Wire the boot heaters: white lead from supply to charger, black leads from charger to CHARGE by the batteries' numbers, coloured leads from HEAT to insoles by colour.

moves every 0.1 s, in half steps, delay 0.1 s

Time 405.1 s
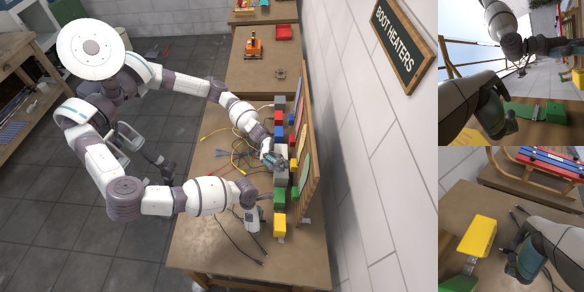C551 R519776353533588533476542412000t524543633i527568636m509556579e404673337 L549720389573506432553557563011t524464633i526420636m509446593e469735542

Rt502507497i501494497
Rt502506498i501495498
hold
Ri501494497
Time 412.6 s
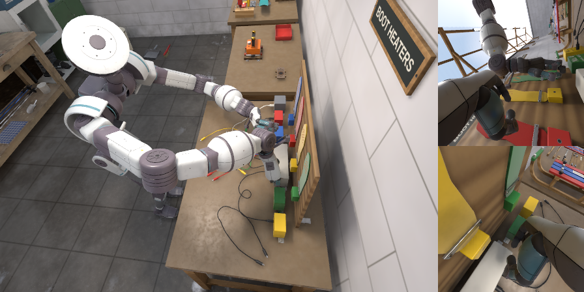C551 R543753405523588541501542409010t524537633i526580635m509554593e434661355 L547720446589506454535557574011t524464633i526420636m509446593e441747579

R482500457498506499500
R469502427495524496500
R461502410491542491500
R458504402487554490500e470490469
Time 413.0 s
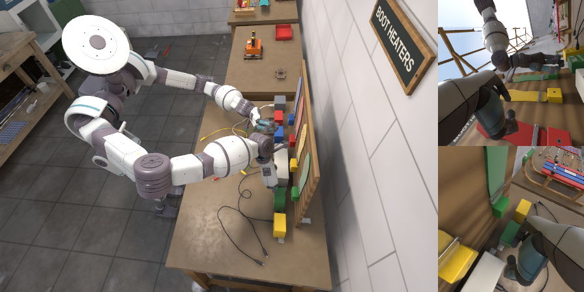C551 R538754394529589536491540409010t524537633i526580635m509554593e430661350 L547720446588506454535557574011t524464633i526420636m509446593e441747579

R462506409484558491500e480486482
R464508414482560492500
R467508413481562494500
R467512413479564497500
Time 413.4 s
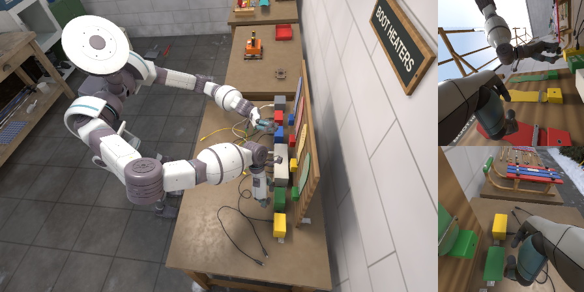C551 R531755374545589511457533416010t524537633i526580635m509554593e425659345 L547720446589506454535557574011t524464633i526420636m509446593e441747579

R467514413478564499500
R467516413479562502500
R468520409479562502500e520518518
R467526407480558504500e520524518
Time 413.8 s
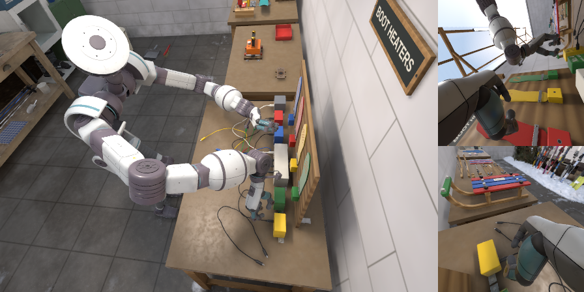C551 R524757354544588480425524439010t524537633i526580635m509554593e426661345 L547720446589506454535557575011t524464633i526420636m509446593e441747579

R470532406482552505500e519534515
R472542411489538504500e509536504
R475552423494522504500
R486542448
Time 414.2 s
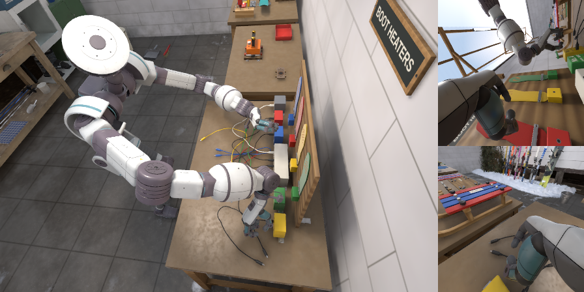C551 R518765335532586460408517464010t524537633i526580635m509554593e429667348 L547720446589506454535557575011t524464633i526420636m509446593e441747579

R493532473e498528495
R499516493498500499500e494522493
Re497512497
hold
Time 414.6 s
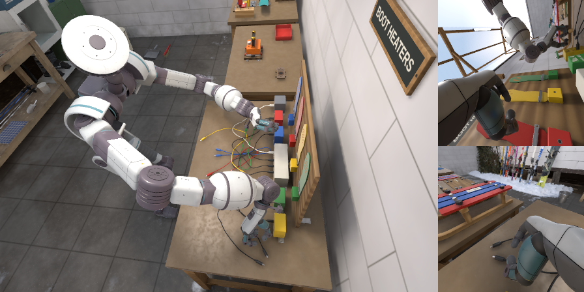C551 R516771329530586458407516466010t524537633i526580635m509554593e428673346 L547720446589506454535557575011t524464633i526420636m509446593e441747579

hold
R502506495
R506508487
R511514481501498498500
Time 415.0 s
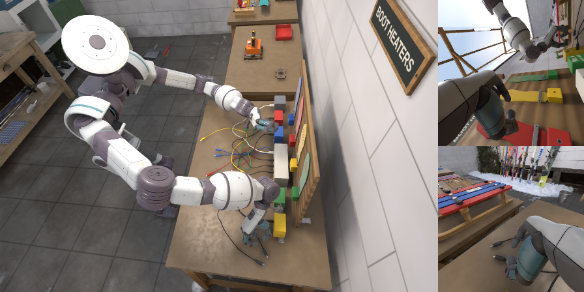C551 R517771329530585458407516466010t524537633i526580635m509554593e428674346 L547720446589506454535557575011t524464633i526420636m509446593e441747579

R514516478
R515520476501498498500
R514524478501498498500
R513530482
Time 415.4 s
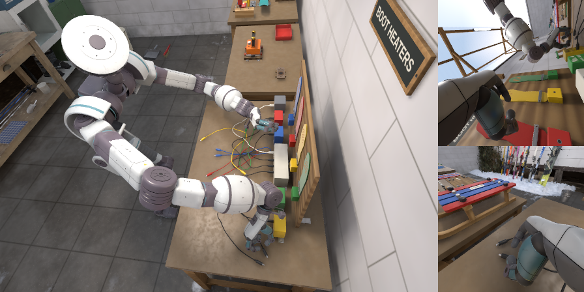C551 R520775324531585459408517465010t524537633i526580635m509554593e429676347 L547720446589506454535557575011t524464633i526420636m509446593e441747579

R511530485
R509530491e500530504
R504528495e498536499
R502522496e498526499
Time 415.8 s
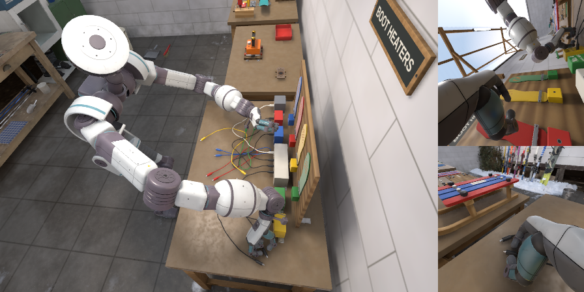C551 R522781321532586459408517464010t524537633i526580635m509554593e431681349 L547720446589506454535557575011t524464633i526420636m509446593e441747579

R501512498e499508502
hold
R500506500
hold
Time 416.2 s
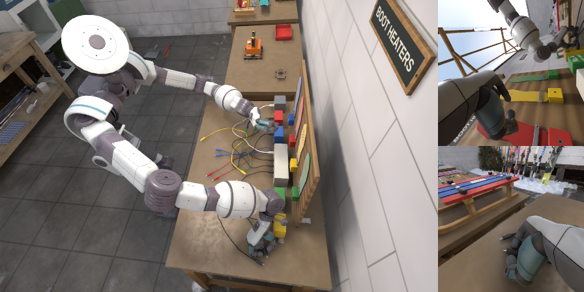C551 R522783321532585459408517464010t524537633i526579635m509554593e431685349 L547720446589506454535557574011t524464633i526420636m509446593e441747579

Ri499501501
Rt500501500i499500501
Rt500505500i500497501
hold
Ri500496501
Rt500503500i500496501
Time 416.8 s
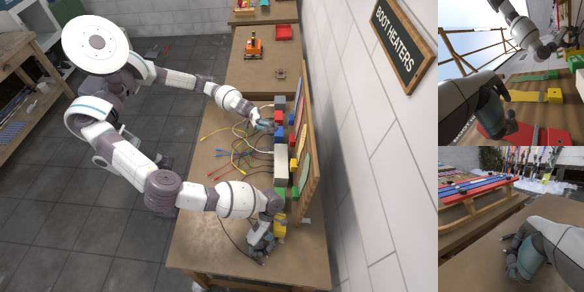C551 R521783321532585459408517464005t524540633i526577635m509554593e431685349 L547720446589506454535557574011t524464633i526420636m509446593e441747579

Ri500496501
Rt500503500i500496501
Rt500503500i500495500
Rt500504500i500495500
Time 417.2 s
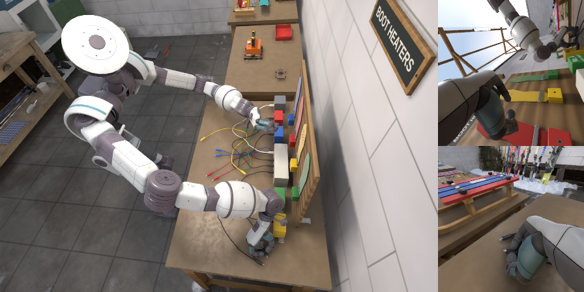C551 R521783321532585459408517464000t524543634i527573635m509554593e431685349 L547720446589506454535557574011t524464633i526420636m509446593e441747579

Rt500501499i500498499
Rt501506496i501495497m500500497
Rt502510494i502490494m500499496
R502502501t502511494
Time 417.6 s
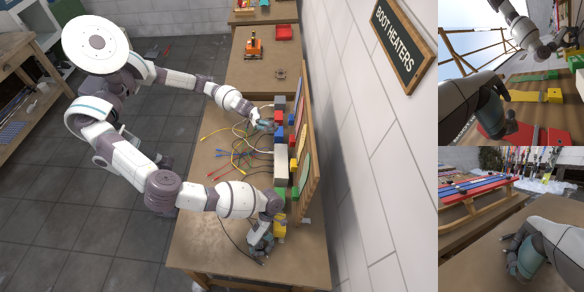C551 R522783321532585459408517464000t524544633i527571635m509555592e431685349 L547720446589506454535557575011t524464633i526420636m509446593e441747579

R502494501t501512494i502488494m500500496
R502482501t501511495m500500496
R502466501t501508497i502492496m500500496
R500456500t501504498i501495497m500500496
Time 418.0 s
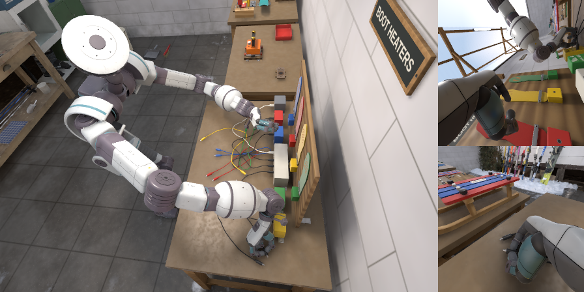C551 R522782321532585459408517464000t524545633i527571635m509554587e430684349 L547720446589506454535557575011t524464633i526420636m509446593e441747579

R500454500m500500496
R498464499m500500496
R501478498i501495498m500500496
hold
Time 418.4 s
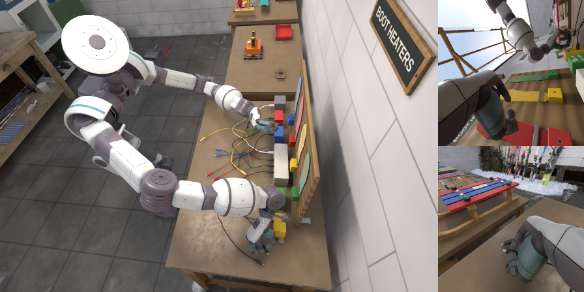C551 R522773321532585459408518464000t524544633i527571635m509554582e429679347 L547720446589506454535557574011t524464633i526420636m509446593e441747579

Rm500501498
hold
R499496502
R495478502 L503500499
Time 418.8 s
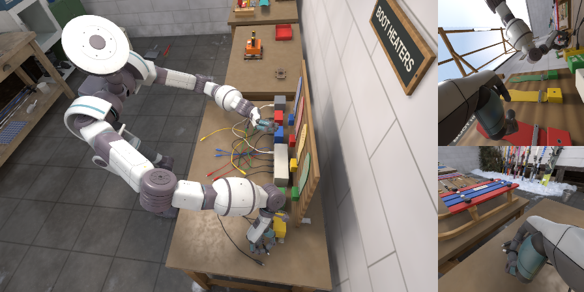C551 R522772321532585459408517464000t524544633i527571635m509555579e429679347 L547720446589506454535557575011t524464633i526420636m509446593e441747579

R489452506 L507500499500502500500
R483418519 L512498499500506500500
R476396533501496498500t501505498i501494497m500501500 L513498501500510500500
R476390553503488497500t501507497i501493496 L513500501500514500500
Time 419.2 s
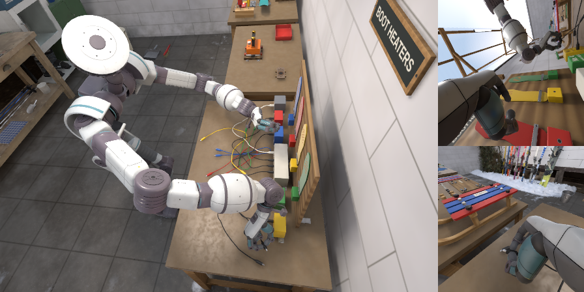C551 R519760324533585459409518464000t524544633i527571635m509555579e426673343 L549720445587506452537557574011t524464633i526420636m509446593e442744580

R475400570506478496500t501508497i501492496e457432470 L513502501500514500500
R481416588507466494500t501509496i502491495e456440472 L513500501500512500500
R484432600509458495500t501510495i502490494 L513500501499512502500
R485456607511454494500t501512495i502489494 L511506500501512503500
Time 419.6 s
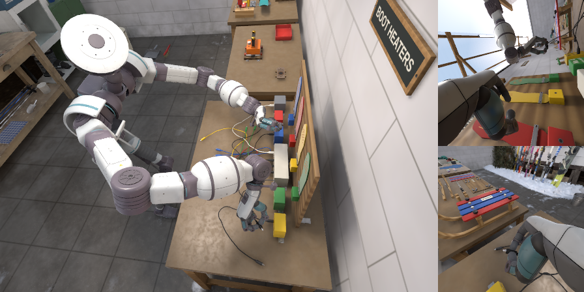C551 R515740339543585469418523448000t524545633i527571635m509556579e416660337 L551719445583505444543557570011t524464633i526420636m509446593e447735582

R493466613514450493500 L513498499502514501500
R497484615515446496500i502488494e474488484 L513500501502514501500
R501498616515446496500e484492491 L513500501500512500500
R504514618514448498500e498498499 L513502499500510500500
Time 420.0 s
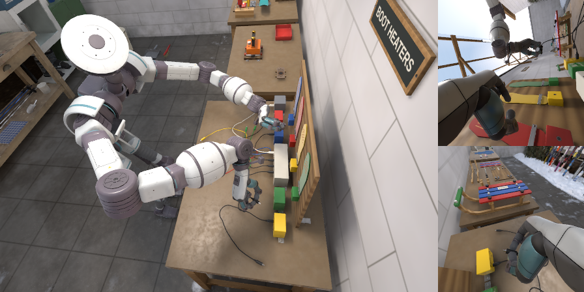C551 R514735363553584493442531425000t524545633i527571636m509556579e410656332 L554720445577506437549557566011t524464633i526420636m509446593e452727582

R511524619514450498500e505504502 L513498499500510500500
R516540617514454498500e521516512 L511498500
R519558609513460499500e533524519 L506504501
R525572601511468500500
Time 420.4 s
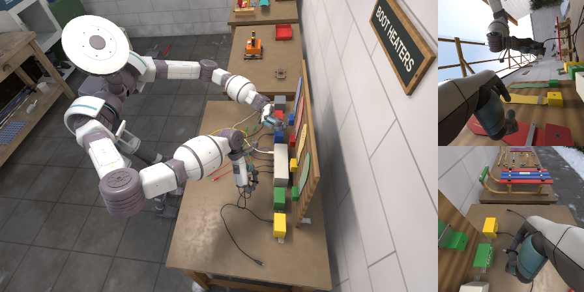C551 R516740388553583518469539413000t524545633i527571636m509556579e411656334 L556720445574506433553557563011t524464633i526420636m509446593e455723581

R531584593508478501500 L501500498500502500500
R537598578504488500500 L500502500
R542606563e567550556
R541606540e558550552
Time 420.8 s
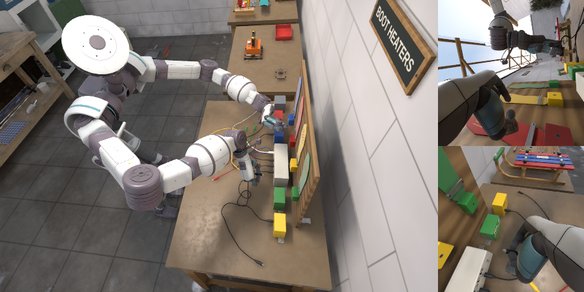C551 R523757406550582528481542411000t524545633i527571636m509556579e423664341 L556720445573506432553557562011t524464633i526420636m509446593e455722580

R538596523e543548541
R526572510
R516546503
R507522499
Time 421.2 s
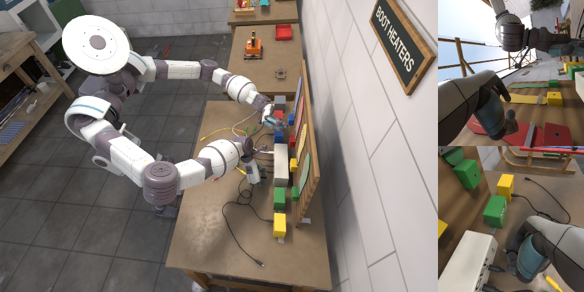C551 R529774410550582528481542411000t524545633i527571636m509556579e432673350 L556720445573506432553557562011t524464633i526420636m509446593e455722580

Rt502508496i502491494
Rt501505498i501494496m500500499
hold
R502502501
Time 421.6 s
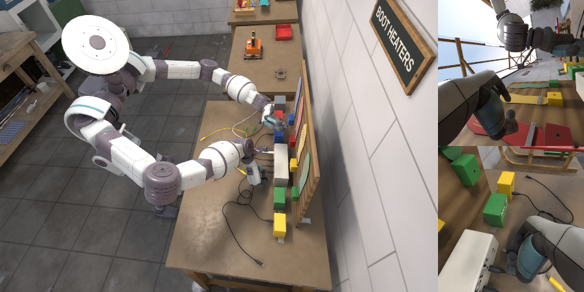C551 R530776410550582528481542411000t524545633i527571636m509556578e433675351 L556720445573506432553557562011t524464633i526420636m509446593e455722580

R509500504t501505498
R516498509501502503500
R519498506
R519500502
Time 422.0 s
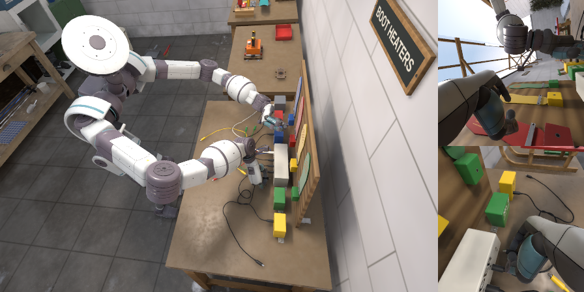C551 R532776411549582528480542412000t524545633i527571635m509556578e434675352 L556720445573506432553557562011t524464633i526420636m509446593e455722580

R516502498
R514500498
R512500499
R512498499
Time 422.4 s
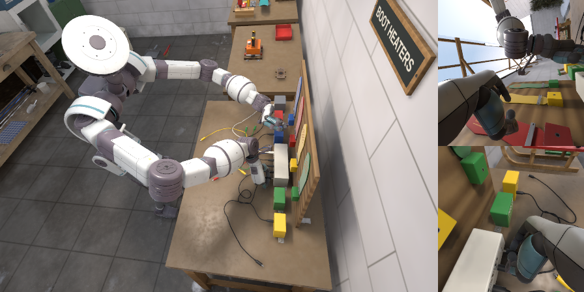C551 R535776411549582528480542412000t524545633i527571635m509556578e435676354 L556720445573506432553557562011t524464633i526420636m509446593e455722580

hold
Ri501493496m500500501
R504500500t502507497i502492495
Rt502508497i502491495
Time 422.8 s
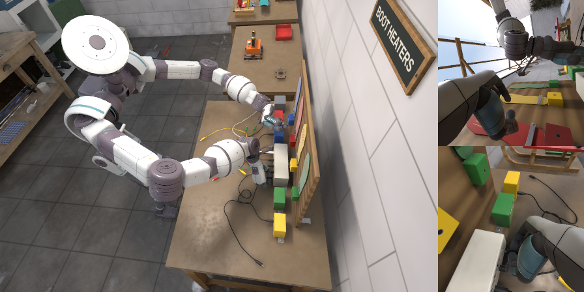C551 R536776411549582528480542412000t524545633i527571635m509556578e436676355 L556720445573506432553557562011t524464633i526420636m509446593e455722580

Rt503511495i503487493m500500501
R509500500t504519490i504480488m500500502
R513500499t505526485i505474482m500500501
R516500498t505526484
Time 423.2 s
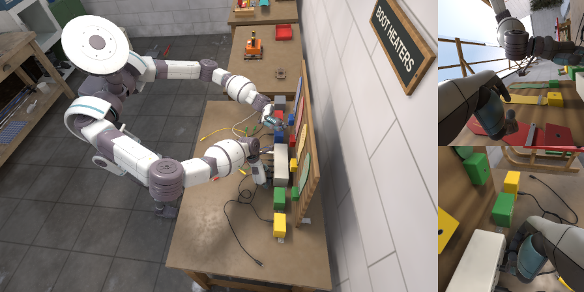C551 R536776411549582528480542412000t523545633i528571636m509556580e436676355 L556720445573506432553557562011t524464633i526420636m509446593e455722580

R516500498t506527484i506474481m500500499
R519500497
R521500496
hold
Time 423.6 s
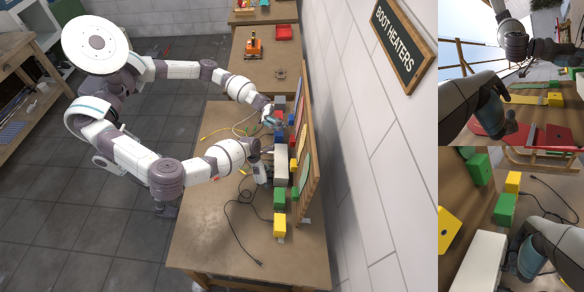C551 R537776411549582528480542412000t522546633i527571636m509556579e436676356 L555719445573506432553557562011t524464633i526420636m509446593e455722580

R517502497
hold
hold
R504502500
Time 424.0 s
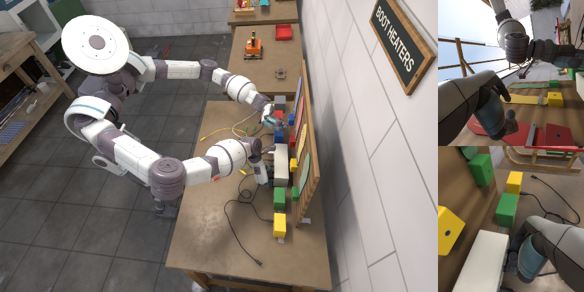C551 R539776411549582528480542412000t522546633i527571636m509556579e437676356 L556719445573506432553557562011t524464633i526420636m509446593e455722580

R500502500
R498502499
hold
hold
